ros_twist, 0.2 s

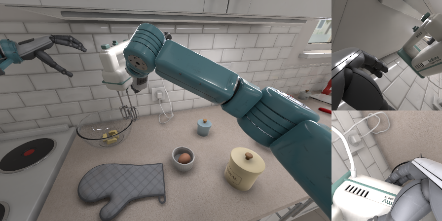R 626 126 345, 83 55 5, 13 -11 -99, 67, tips 16 8 125, 21 91 125, 4 91 125. L 647 329 377, 51 -59 -63, -33 55 -77, 90, tips 15 6 124, 21 -99 126, 4 -99 125. Base. Head 0 31. Camera 162 2 466, 85 0 -52, 0 -100 0

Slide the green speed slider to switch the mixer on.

right_twist: {linear: {x: 0.000, y: 0.000, z: 0.000}, angular: {x: 0.00, y: 0.00, z: 0.00}}
right_gripper: {position: 0.052}
right_thumb: {thumb_x: 0.000, thumb_y: 0.000, thumb_z: 0.000}
right_index: {index_x: 0.000, index_y: 0.000, index_z: 0.000}
right_middle: {middle_x: 0.000, middle_y: 0.000, middle_z: 0.000}
left_twist: {linear: {x: 0.000, y: 0.000, z: 0.000}, angular: {x: 0.00, y: 0.00, z: 0.00}}
left_gripper: {position: 0.089}
left_thumb: {thumb_x: 0.000, thumb_y: 0.000, thumb_z: 0.000}
left_index: {index_x: 0.000, index_y: 0.000, index_z: 0.000}
left_middle: {middle_x: 0.000, middle_y: 0.000, middle_z: 0.000}
cmd_vel: {linear: {x: -0.079, y: 0.246}, angular: {z: 0.14}}
head: {pan: 0.00, tilt: 0.00}
